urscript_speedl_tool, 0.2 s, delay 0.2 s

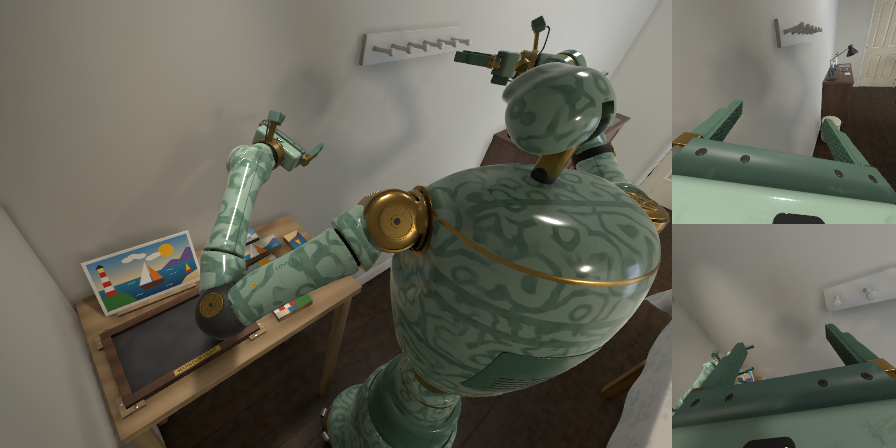R 329 200 861, -89 7 45, 45 16 88, 110. L -45 400 776, 42 7 90, 84 35 -42, 110. Camera 827, 8 66 75, 99 -11 0

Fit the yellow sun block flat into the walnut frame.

speedl(in_tool([-0.001, -0.018, 0.022, 0.06, -0.01, 0.00]), a=5) # right
rq_move(0) # right
speedl(in_tool([-0.042, 0.002, -0.052, 0.03, -0.08, -0.03]), a=5) # left
rq_move(93) # left
